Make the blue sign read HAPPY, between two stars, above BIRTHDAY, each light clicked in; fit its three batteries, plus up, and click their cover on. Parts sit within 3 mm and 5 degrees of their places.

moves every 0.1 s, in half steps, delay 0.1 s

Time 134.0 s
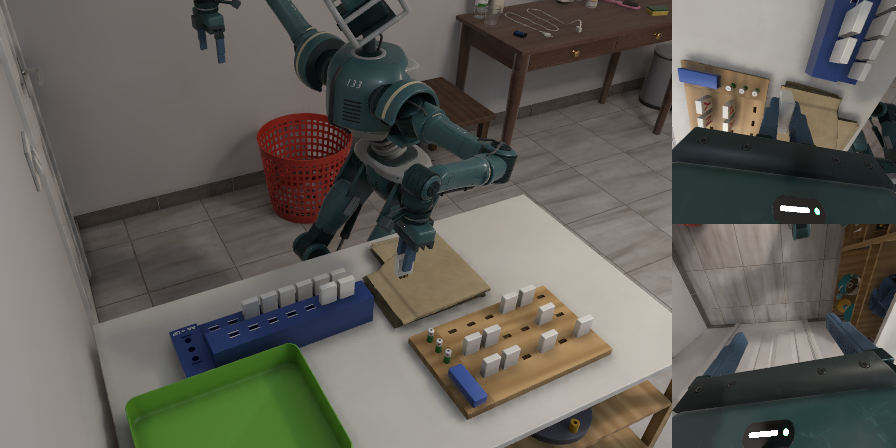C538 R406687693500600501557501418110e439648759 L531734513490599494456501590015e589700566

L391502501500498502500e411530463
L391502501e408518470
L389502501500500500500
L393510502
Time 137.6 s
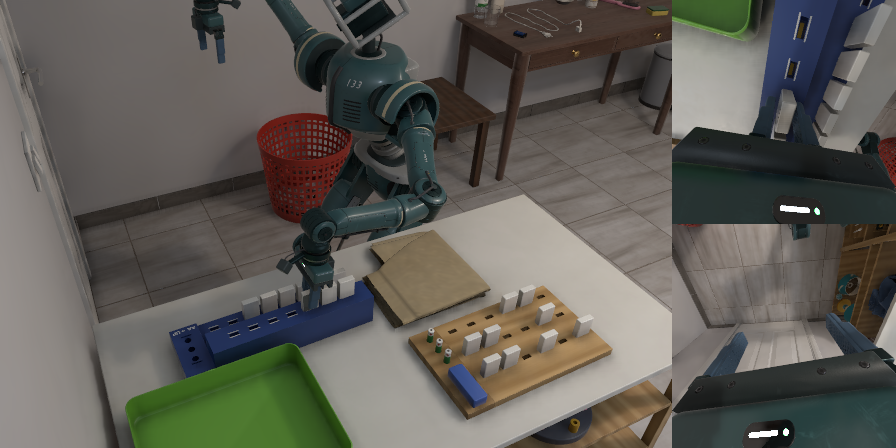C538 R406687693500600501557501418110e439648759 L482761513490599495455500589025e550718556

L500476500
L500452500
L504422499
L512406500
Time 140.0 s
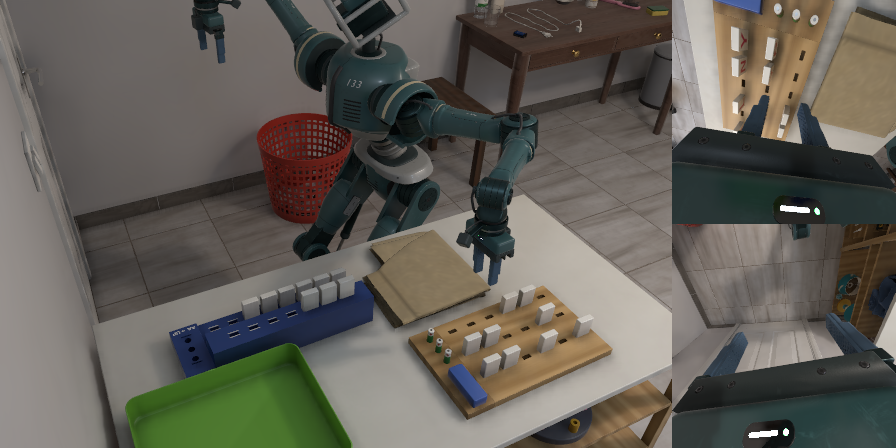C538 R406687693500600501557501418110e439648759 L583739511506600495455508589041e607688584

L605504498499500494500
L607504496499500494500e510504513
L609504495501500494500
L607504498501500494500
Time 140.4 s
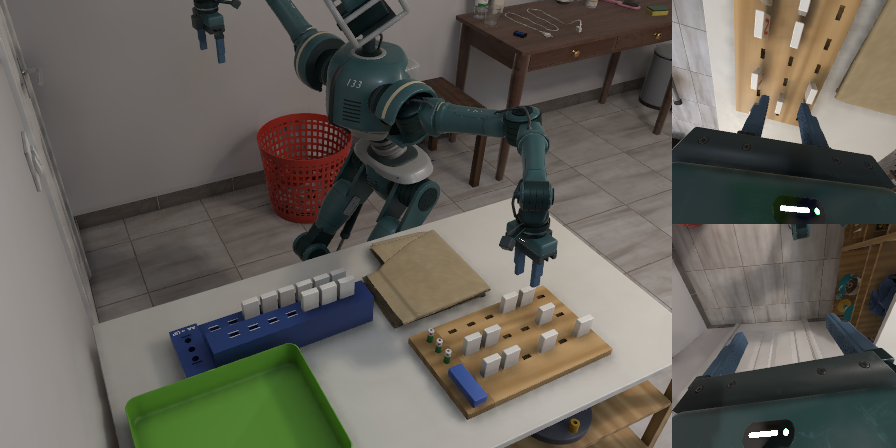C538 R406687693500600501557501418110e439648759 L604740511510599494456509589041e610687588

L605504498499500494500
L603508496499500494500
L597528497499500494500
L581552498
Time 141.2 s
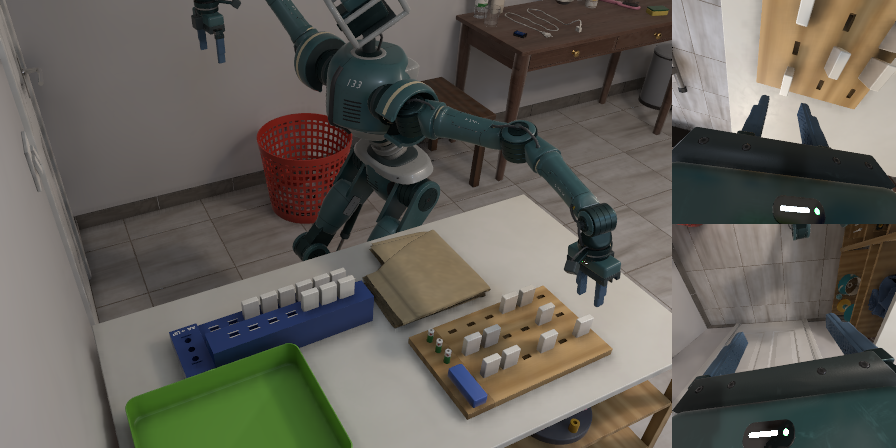C538 R406687693500600501557501418110e439648759 L643757510517598495456512589041e608695583

L498532498
hold
L500500500
Le503504506
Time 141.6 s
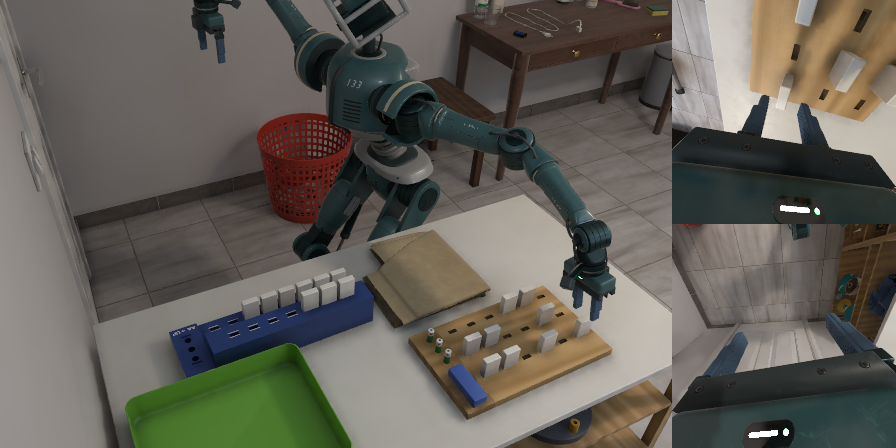C538 R406687693500600501557501418110e439648759 L643765509517598494456512589041e607698581

hold
hold
L500524500
L500548500
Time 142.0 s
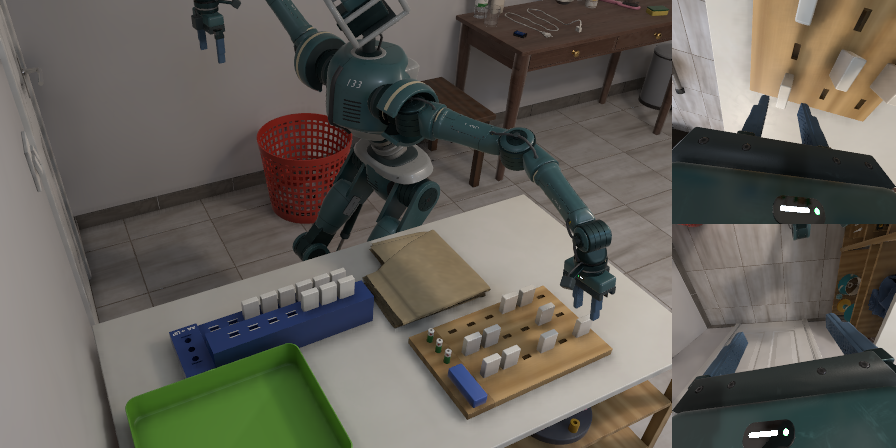C538 R406687693500600501557501418110e439648759 L643765510517598494456513589041e608698582

L500558498
L500552498
L500530498500498500500
hold
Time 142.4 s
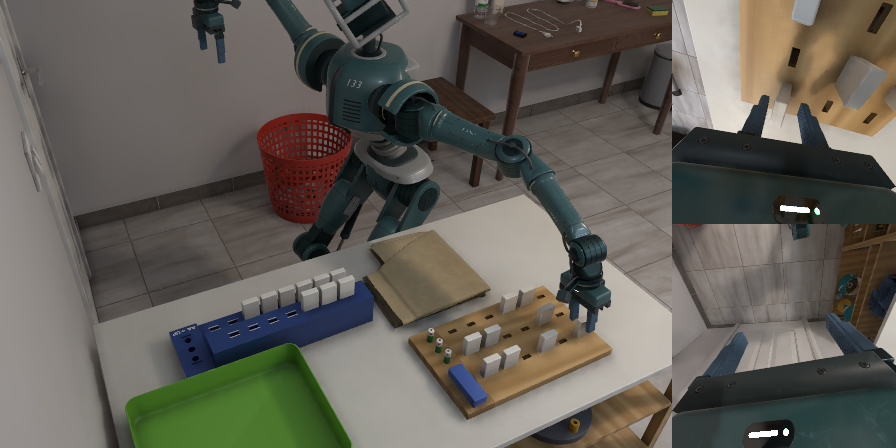C538 R406687693500600501557501418110e439648759 L643777510517598495456512589041e605703579

L500500500
L500500502500500500460
hold
hold
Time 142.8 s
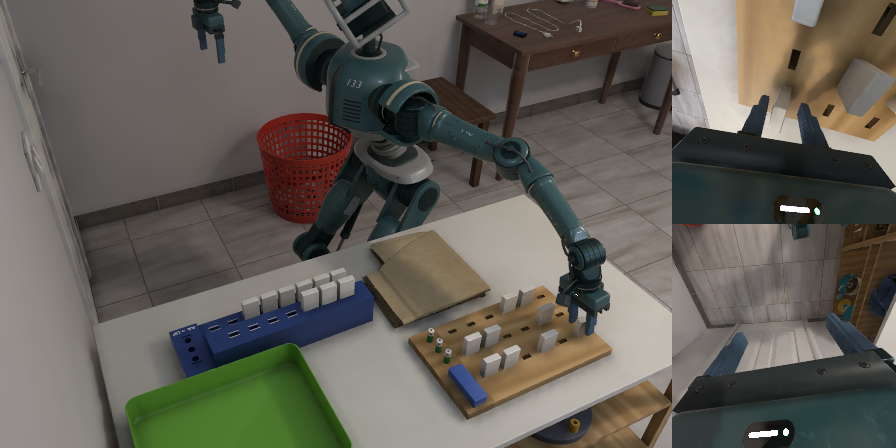C538 R406687693500600501557501418110e439648759 L643778510517598495456512589039e605704579

hold
hold
hold
L500496500
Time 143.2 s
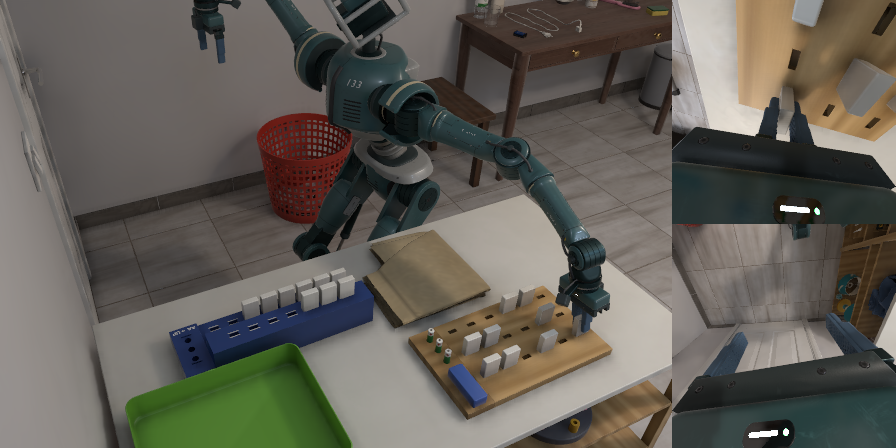C538 R406687693500600501557501418110e439648759 L643778510517598495456512589015e605703579

L500474500
L496450503
L477430508
L451422510502500502500e526458538
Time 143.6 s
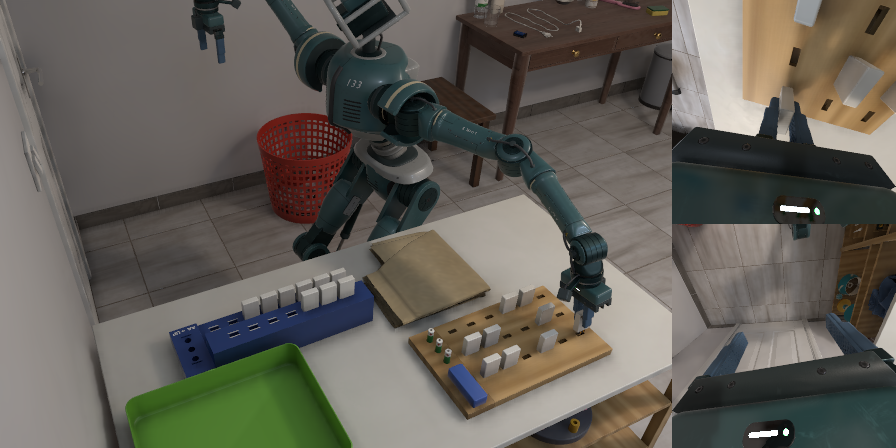C538 R406687693500600501557501418110e439648759 L643772510517598495456512589015e606701580

L423440514e524462539
L402470519e522472535
L390486523502500502500
L388492523
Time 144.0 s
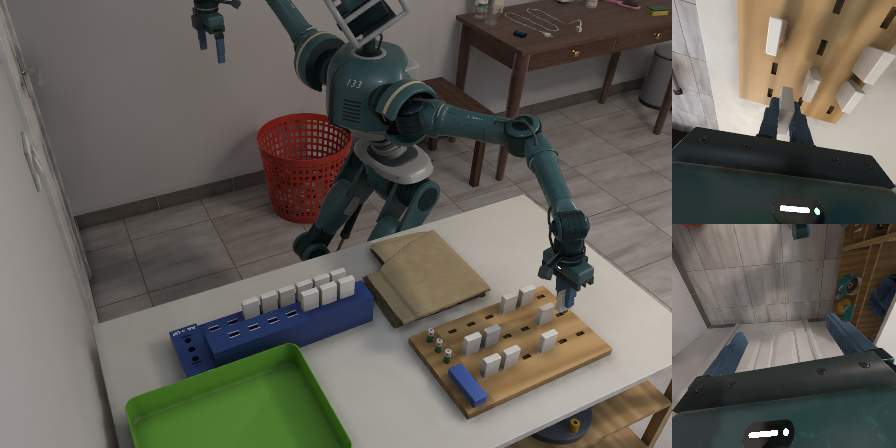C538 R406687693500600501557501418110e439648759 L630760512516599495456512589015e612692589

L390494523505500503500
L390496523
L390496521
L390494523502500502500e492506485
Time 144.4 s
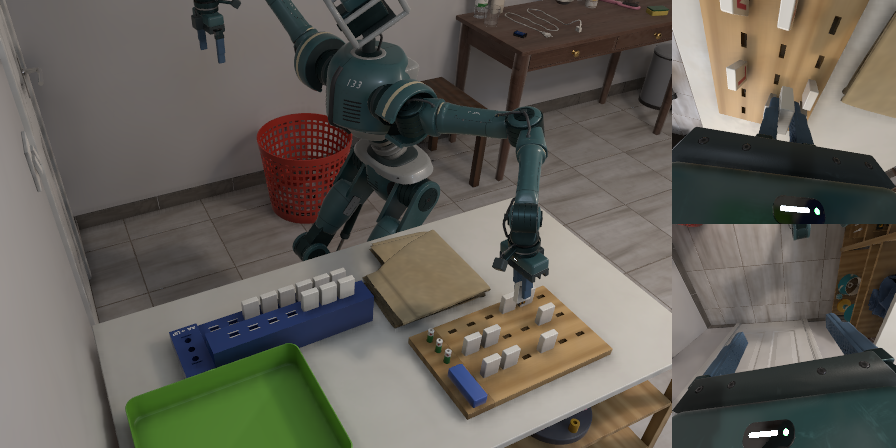C538 R406687693500600501557501418110e439648759 L603758518515599497456509589015e612688590

L390494523504500501500
L392494521
L392494523502500502500
L390492523503500504500
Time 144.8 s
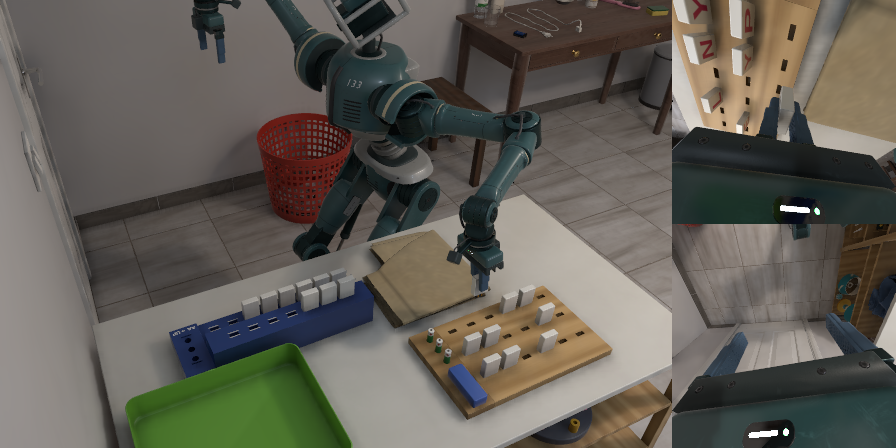C538 R406687693500600501557501418110e439648759 L579756522515599499456508589015e609689586

L392492521505500503500
L390494521
L390494523502500502500
L390492523502500502500
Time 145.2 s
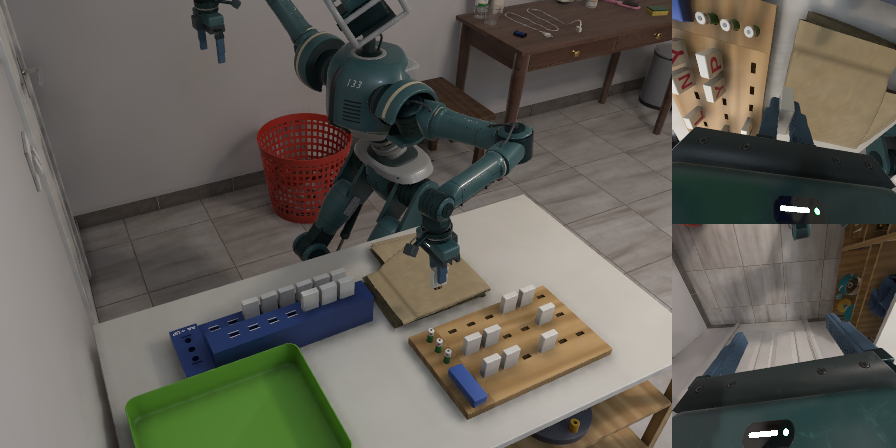C538 R406687693500600501557501418110e439648759 L555755527514599501455505589015e603693577

L390492523502500502500
L392494523502500502500
L394494522502500502500
L390492521502500502500
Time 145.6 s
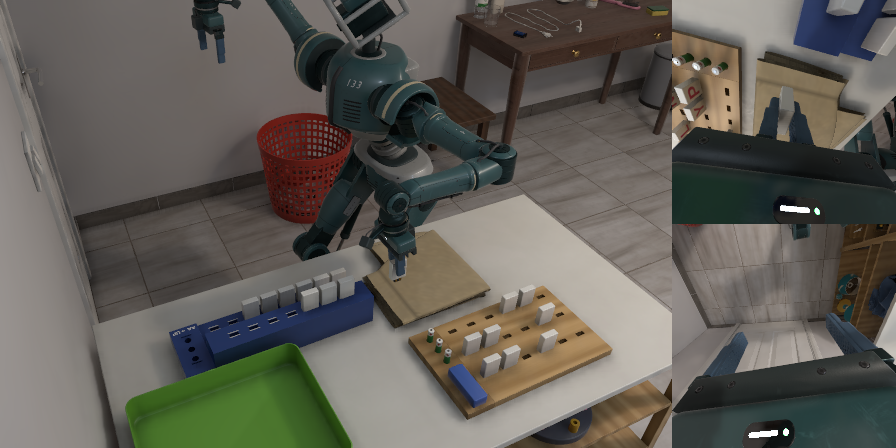C538 R406687693500600501557501418110e439648759 L531753532513599502455504589015e590701567

L390492521502500502500e413530461
L390494523502500502500
L392494523502500502500
L398496522
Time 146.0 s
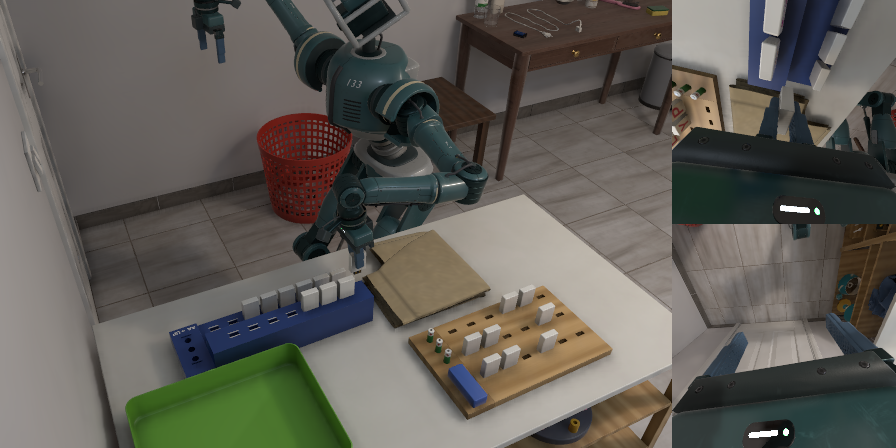C538 R406687693500600501557501418110e439648759 L507751537512599504455502589015e571708558

L424508516502500502500
L451520510
L480518503
hold
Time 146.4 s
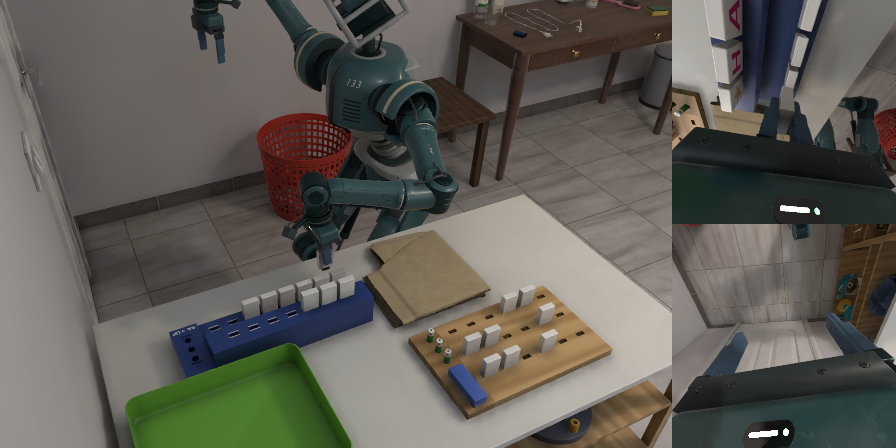C538 R406687693500600501557501418110e439648759 L490753540511599506455500589015e555712555

L500500500
hold
B501500500
B507499500
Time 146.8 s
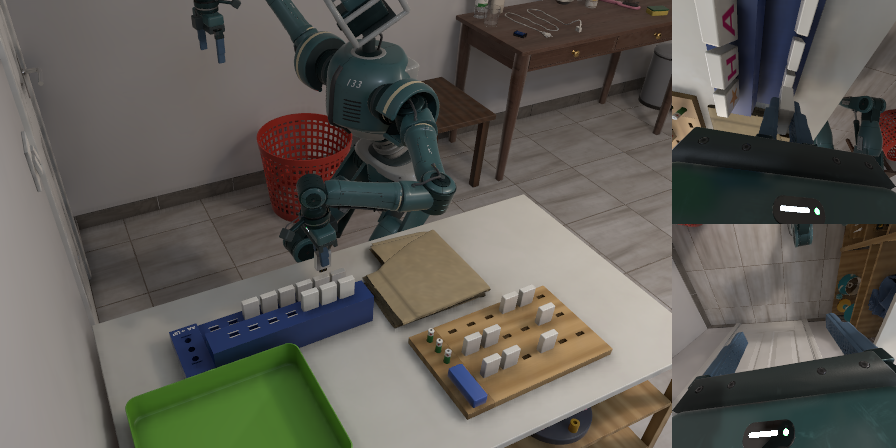C538 R406687693500600501557501418110e439648759 L489754541511599506455500589015e555713555

B518497500
B532495500
B544493500
B552492499
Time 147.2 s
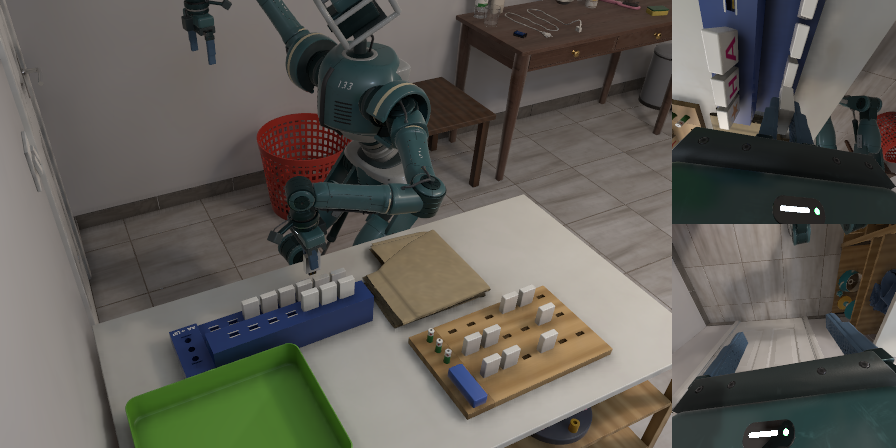C538 R398687689500600501557501418110e432648756 L480754536511599506455500589015e548713552

B558491499
B561491499
B561491500
B556491500
